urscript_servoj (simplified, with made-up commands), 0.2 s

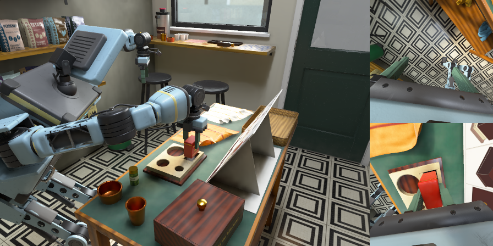R joints 142 7 -100 55 -73 92 -13, 643 -54 85, 1 0 -100, 87 -49 0, 37. L joints 43 122 11 106 126 -97 20, 391 453 214, 0 0 -100, 0 -100 0, 110. Torso joints 250. Base. Camera 611 -925 606, 0 90 -44, 100 0 1
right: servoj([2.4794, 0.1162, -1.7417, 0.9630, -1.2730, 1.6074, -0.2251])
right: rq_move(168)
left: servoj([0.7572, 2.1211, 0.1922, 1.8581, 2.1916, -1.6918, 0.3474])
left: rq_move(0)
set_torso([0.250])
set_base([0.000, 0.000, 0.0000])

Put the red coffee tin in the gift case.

right: servoj([2.4750, 0.1168, -1.7435, 0.9607, -1.2754, 1.6039, -0.2241])
right: rq_move(193)
set_base([0.000, 0.000, -0.0001])
